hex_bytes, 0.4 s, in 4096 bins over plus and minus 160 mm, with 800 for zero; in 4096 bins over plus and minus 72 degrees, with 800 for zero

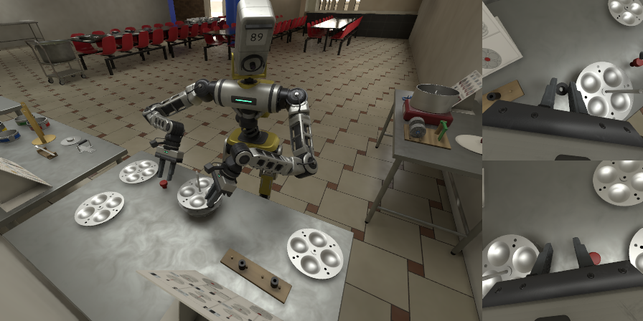R -332 614 716, -25 82 -51, -90 0 43, 40. L -118 577 544, -55 82 -18, -31 0 95, 23. Base. Camera 740, -1 60 80, 100 1 0

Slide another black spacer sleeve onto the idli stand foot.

800800800800800800A269A6C266DE7D480882EFFF800800800
